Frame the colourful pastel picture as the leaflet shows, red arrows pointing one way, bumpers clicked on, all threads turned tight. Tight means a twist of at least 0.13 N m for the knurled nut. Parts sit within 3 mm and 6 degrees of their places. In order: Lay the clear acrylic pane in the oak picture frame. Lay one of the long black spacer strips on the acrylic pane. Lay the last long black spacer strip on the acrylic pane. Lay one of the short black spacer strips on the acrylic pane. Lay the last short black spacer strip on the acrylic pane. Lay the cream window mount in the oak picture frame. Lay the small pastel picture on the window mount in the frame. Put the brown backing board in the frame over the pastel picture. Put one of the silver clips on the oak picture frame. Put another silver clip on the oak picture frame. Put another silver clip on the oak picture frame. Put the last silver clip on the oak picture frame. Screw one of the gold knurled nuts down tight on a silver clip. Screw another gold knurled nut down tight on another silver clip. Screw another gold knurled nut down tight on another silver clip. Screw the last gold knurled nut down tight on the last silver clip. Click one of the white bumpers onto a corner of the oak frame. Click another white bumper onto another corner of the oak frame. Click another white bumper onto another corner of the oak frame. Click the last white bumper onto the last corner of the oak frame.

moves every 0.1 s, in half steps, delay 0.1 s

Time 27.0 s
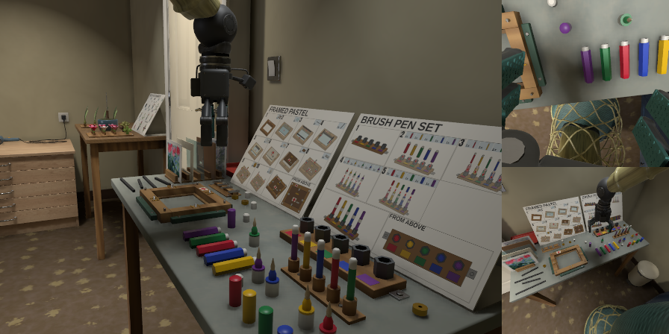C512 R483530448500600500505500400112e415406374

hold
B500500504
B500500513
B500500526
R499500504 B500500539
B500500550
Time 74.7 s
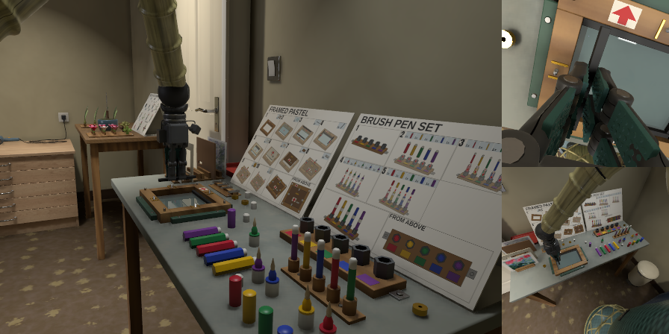C512 R448564517500600500546500411007e444424430

R498508500
R498518500502500498500
R496532499503500493500e487506518
R495542497503500493500e482508525
R495536497503500493500e479506523
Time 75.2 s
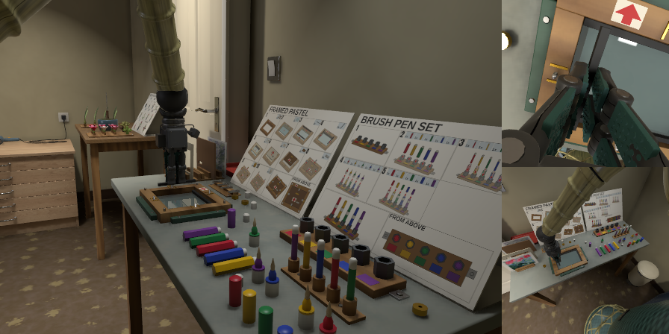C512 R448569517503600502546500411007e442425434

R496524499e484504517
R495512497502500498500
R493506497
R496506499499500504500
R500510498495500509500
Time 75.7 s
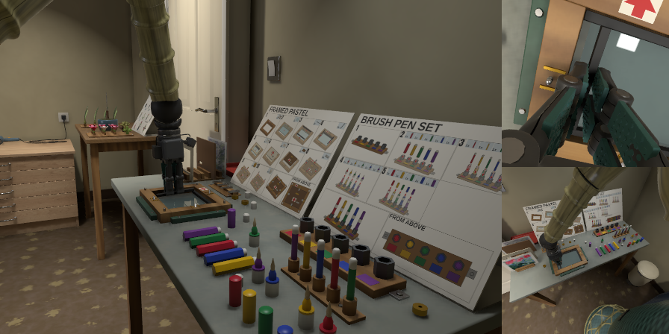C512 R446574517505600503546500411007e440426436

R504510499495500509500
R502506502497500505510
R500502502500500502506
R498502500500500500500
hold
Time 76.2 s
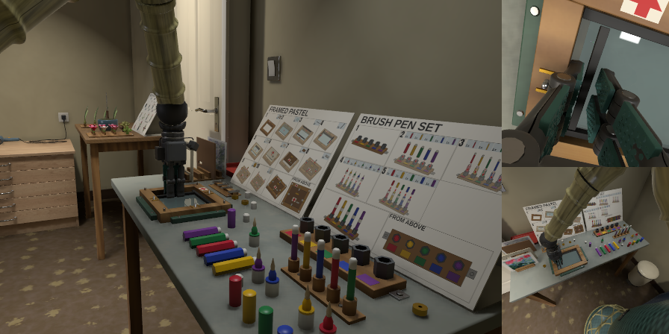C512 R447576516500600500546500411014e445429436

R500498502
R500488500
R501480496
R515486481
R525496468
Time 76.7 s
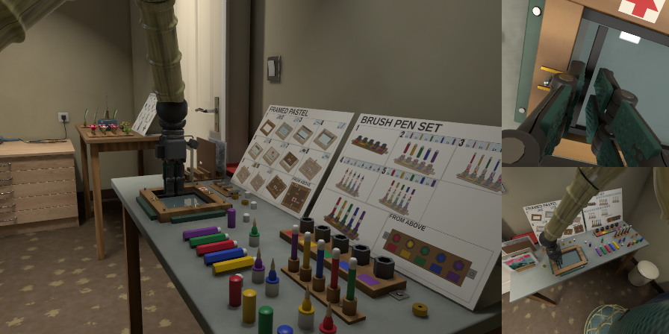C512 R447574516500600500546500411013e445427433

R522510470
R510516486
R499514504
R492506515e502508510
R491500518
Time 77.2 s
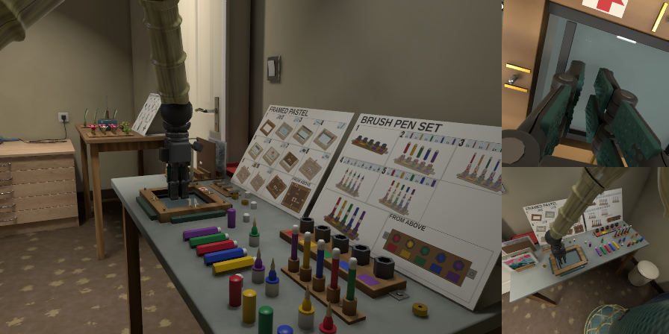C512 R451576512500600500546500411013e447428433

R491498518
R492500515
R493500509
hold
R498500500
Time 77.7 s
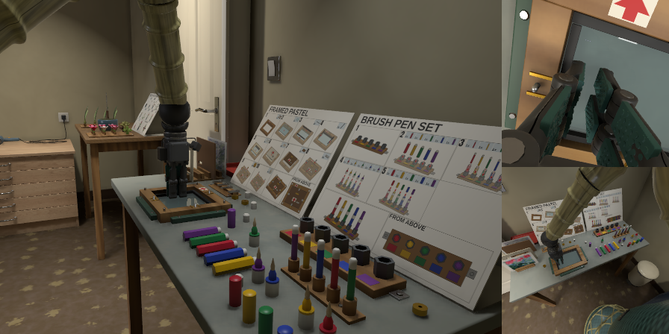C512 R449576516500600500546500411013e446429435

hold
hold
hold
R502498498
R503496493
R503482495
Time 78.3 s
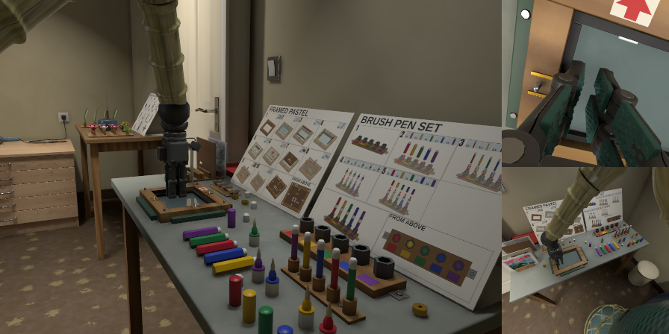C512 R449576515500600500546500411013e446429434

R502462502500496500500
R504434515500478500500
R509414529500456500540e530490457
R513406543500436500540e546504460
R517406554500422500540e552518470
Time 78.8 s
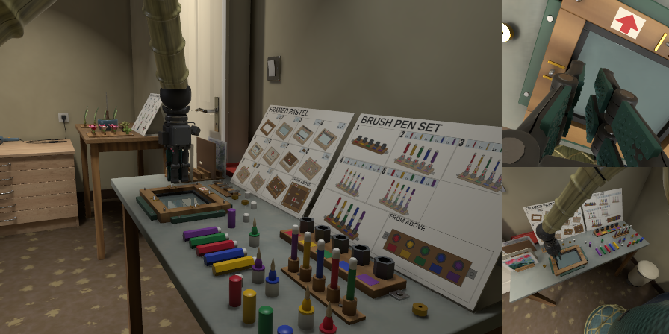C512 R450560519501600500566500425025e452426425

R516410562500418500523e548528484
R515416569500416500500
R515422581500412500500
R514430591500410500500
R511444593500416500500e514560552
